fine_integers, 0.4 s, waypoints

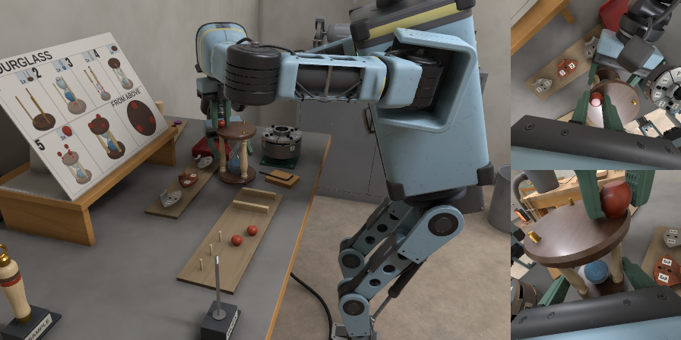R 457 105 71, -50 72 -48, 82 57 0, 88. L 485 126 174, 0 -1 -100, -79 -62 0, 23. Base. Camera 198 1089 559, 17 -87 -47, -98 -20 1
45688,10464,7131,-9835,-18797,-5792,8799,48466,12606,17366,28243,-13693,94,2334,0,0,0

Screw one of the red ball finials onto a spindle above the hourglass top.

45664,10441,7141,-9822,-18807,-5787,8066,48437,12591,17380,30182,-8649,100,3358,0,-18,-1
